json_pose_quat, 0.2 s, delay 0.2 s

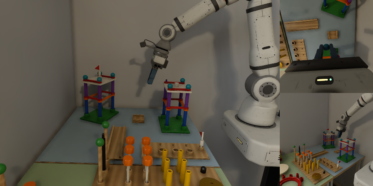R 539 -66 214, 29 1 -96, 2 -100 0, 21. Camera 585 856 433, 0 -96 -29, -100 -1 4
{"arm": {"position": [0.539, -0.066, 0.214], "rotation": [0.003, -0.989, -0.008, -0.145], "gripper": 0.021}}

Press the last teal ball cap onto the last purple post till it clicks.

{"arm": {"position": [0.466, -0.117, 0.237], "rotation": [0.002, -0.990, -0.008, -0.141], "gripper": 0.000}}
